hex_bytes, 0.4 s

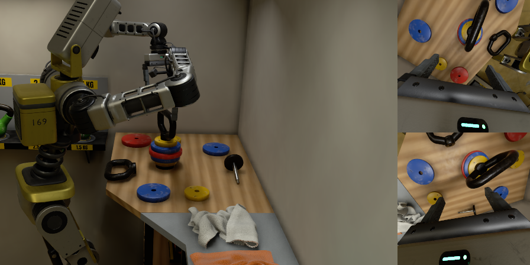R -58 548 1721, -3 98 18, -5 -18 98, 94. L -120 504 1913, 11 98 -18, -86 0 -52, 110. Base. Camera 813, 2 34 94, 100 -6 0

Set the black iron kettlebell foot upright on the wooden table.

59F7929766AA853B4137D800800800800800800000800800800
